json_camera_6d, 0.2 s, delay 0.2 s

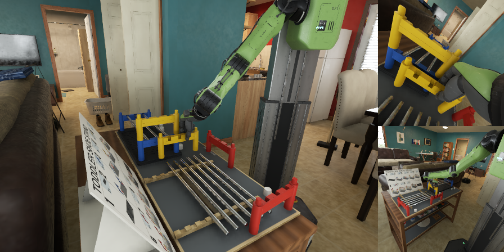R -12 44 833, -9 88 46, -46 -45 77, 12, tips 15 37 126, 22 65 127, 2 64 130, -10 40 66. Base. Camera 441, 3 -94 -34
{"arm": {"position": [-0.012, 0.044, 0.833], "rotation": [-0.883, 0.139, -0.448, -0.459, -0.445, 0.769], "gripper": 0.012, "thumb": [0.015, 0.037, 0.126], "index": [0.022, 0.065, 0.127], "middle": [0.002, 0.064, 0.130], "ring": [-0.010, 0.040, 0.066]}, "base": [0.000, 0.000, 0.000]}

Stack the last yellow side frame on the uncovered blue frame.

{"arm": {"position": [-0.012, 0.034, 0.830], "rotation": [-0.883, 0.138, -0.448, -0.459, -0.446, 0.768], "gripper": 0.000, "thumb": [0.017, 0.064, 0.115], "index": [0.021, 0.052, 0.123], "middle": [0.004, 0.054, 0.127], "ring": [-0.010, 0.040, 0.067]}, "base": [0.000, 0.000, 0.000]}
